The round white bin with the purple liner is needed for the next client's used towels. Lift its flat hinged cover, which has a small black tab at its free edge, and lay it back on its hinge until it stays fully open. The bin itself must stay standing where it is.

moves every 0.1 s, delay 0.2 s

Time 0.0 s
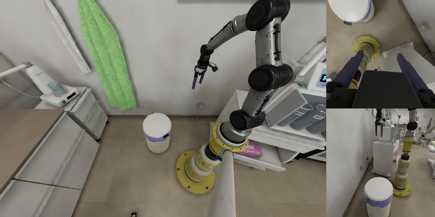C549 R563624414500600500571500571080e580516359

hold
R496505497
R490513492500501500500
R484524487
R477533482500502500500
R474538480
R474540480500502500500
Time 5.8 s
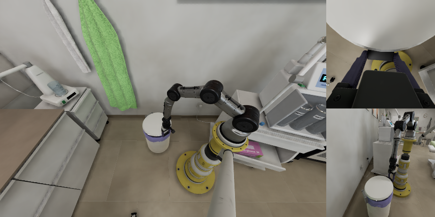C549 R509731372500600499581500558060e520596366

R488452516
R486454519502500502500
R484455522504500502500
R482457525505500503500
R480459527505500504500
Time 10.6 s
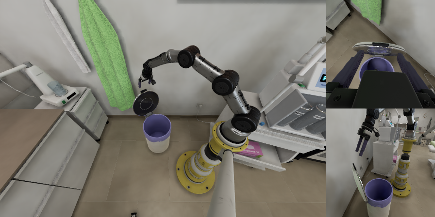C549 R463641436474589537581500559080e530553371

done
